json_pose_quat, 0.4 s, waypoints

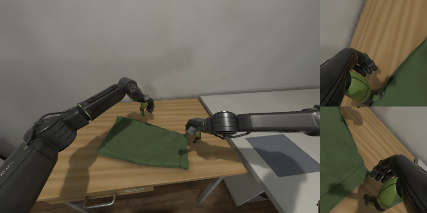R 430 -199 878, 1 1 -100, 98 18 1, 40, tips 15 19 124, 21 75 125, 4 74 125, -13 75 122, -27 77 109. L 613 14 891, -7 9 -99, -68 72 11, 40, tips 15 -19 125, 21 -74 125, 4 -75 125, -13 -75 122, -28 -76 110. Base. Head -6 38. Camera 109 -10 1325, 79 -8 -61, -11 -99 0
{"right": {"position": [0.430, -0.199, 0.878], "rotation": [0.002, 0.641, 0.768, 0.006], "gripper": 0.040, "thumb": [0.015, 0.019, 0.124], "index": [0.021, 0.075, 0.125], "middle": [0.004, 0.074, 0.125], "ring": [-0.013, 0.075, 0.122], "little": [-0.027, 0.077, 0.109]}, "left": {"position": [0.613, 0.014, 0.891], "rotation": [0.014, 0.368, -0.928, -0.053], "gripper": 0.040, "thumb": [0.015, -0.019, 0.125], "index": [0.021, -0.074, 0.125], "middle": [0.004, -0.075, 0.125], "ring": [-0.013, -0.075, 0.122], "little": [-0.028, -0.076, 0.110]}, "base": [0.000, 0.000, 0.000], "head": [-0.107, 0.655]}

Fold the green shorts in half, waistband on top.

{"right": {"position": [0.367, -0.176, 0.863], "rotation": [0.024, 0.438, 0.897, 0.051], "middle": [0.004, 0.075, 0.125]}, "left": {"position": [0.538, -0.091, 0.886], "rotation": [0.012, 0.230, -0.971, -0.057], "index": [0.021, -0.075, 0.125]}}
